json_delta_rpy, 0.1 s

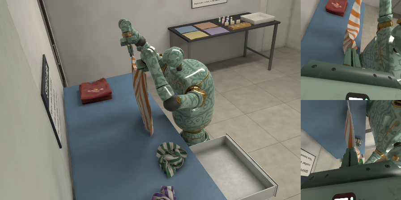R 379 -181 1328, 0 46 -89, -100 0 0, 2. L 376 90 1321, 0 -69 -72, -100 1 0, 2. Base. Camera 749 1518 1986, -23 -83 -51, -94 32 -9

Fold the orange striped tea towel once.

{"right": {"position": {"x": -0.2, "y": -1.7, "z": 0.9}, "rotation": {"roll": -1.4, "pitch": 0.0, "yaw": 0.0}, "grip": 0.00}, "left": {"position": {"x": 0.2, "y": 2.9, "z": -0.3}, "rotation": {"roll": 0.5, "pitch": 0.0, "yaw": 0.0}, "grip": 0.01}}
